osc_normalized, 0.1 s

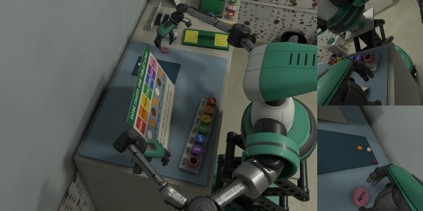R 595 -507 54, -1 0 -100, 75 66 -1, 55, tips 15 12 124, 24 82 126, 6 82 126, -10 40 66, -22 39 59. L 452 250 122, -1 0 -100, 86 51 -1, 50, tips 15 -14 124, 24 -79 125, 6 -79 125, -10 -40 66, -22 -39 59. Base. Camera 335 755 1172, 13 -59 -79, -97 -25 2

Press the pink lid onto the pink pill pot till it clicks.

[-0.003, 0.000, -0.048, 0.000, 0.000, 0.000, -0.14, 0.000, 0.000, 0.000, 0.000, 0.000, 0.000, 0.000, 0.000, 0.000, 0.000, 0.000, 0.000, 0.000, 0.000, 0.000, 0.000, 0.000, 0.000, 0.000, 0.000, 0.000, -0.04, 0.000, 0.000, 0.000, 0.000, 0.000, 0.000, 0.000, 0.000, 0.000, 0.000, 0.000, 0.000, 0.000, 0.000, 0.000, 0.000, 0.000, 0.000]
